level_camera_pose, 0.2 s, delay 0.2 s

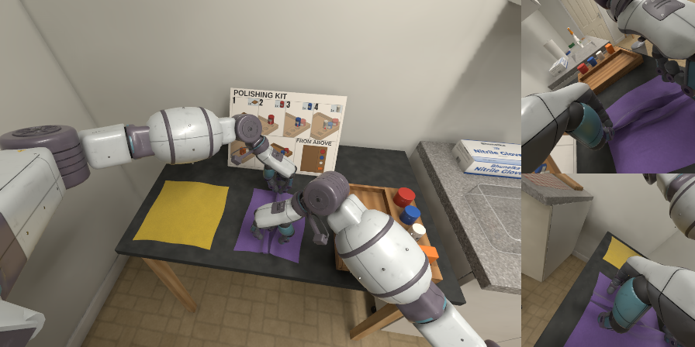R 29 637 340, -1 100 2, -98 -1 22, 27, tips 21 25 153, 22 91 155, 9 54 93. L 63 631 519, 1 100 -1, -98 1 21, 0, tips 22 -49 151, 25 -66 153, 9 -56 78. Base. Head 14 47. Camera 685, 0 73 68, 100 0 0
R507659335499600502402499522027t500500500i500500500m500500500 L516658380501600499402501521000t500500500i500500500m500500500 B500500500 E500500

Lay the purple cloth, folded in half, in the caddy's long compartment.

R507666334502600506402500522027t500501500 L516658380501600499402501521001t501491497i501508497
